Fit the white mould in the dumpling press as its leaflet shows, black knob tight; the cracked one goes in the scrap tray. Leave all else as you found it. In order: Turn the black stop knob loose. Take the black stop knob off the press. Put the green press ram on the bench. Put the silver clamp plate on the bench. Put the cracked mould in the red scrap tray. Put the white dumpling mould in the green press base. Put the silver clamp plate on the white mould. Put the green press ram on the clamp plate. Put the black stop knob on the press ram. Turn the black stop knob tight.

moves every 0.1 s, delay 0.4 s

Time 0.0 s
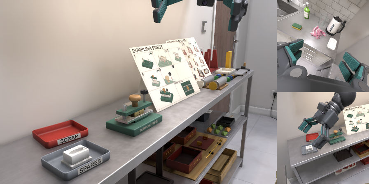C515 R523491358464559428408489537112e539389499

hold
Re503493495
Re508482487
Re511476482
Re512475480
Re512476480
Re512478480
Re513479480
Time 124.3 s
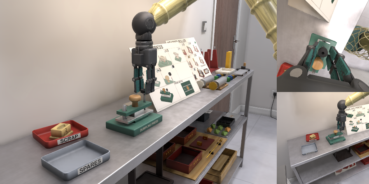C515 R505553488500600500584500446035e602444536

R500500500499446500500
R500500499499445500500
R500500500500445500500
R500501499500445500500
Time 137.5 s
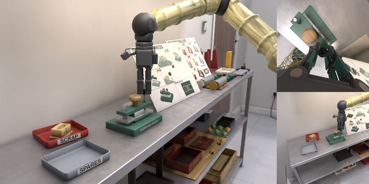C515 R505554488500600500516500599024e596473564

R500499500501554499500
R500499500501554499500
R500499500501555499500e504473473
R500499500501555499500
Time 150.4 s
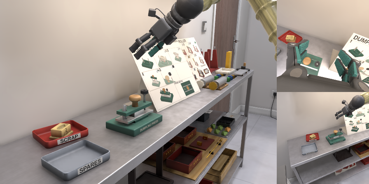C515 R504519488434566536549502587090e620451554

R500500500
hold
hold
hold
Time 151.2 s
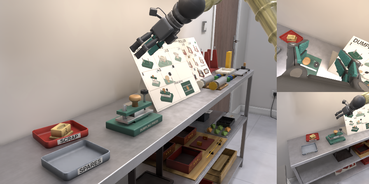C515 R504518488432565535546500589090e620453556

hold
hold
hold
hold
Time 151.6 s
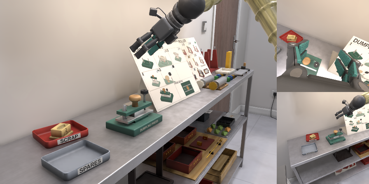C515 R504518488432565535546500589090e620453556

done
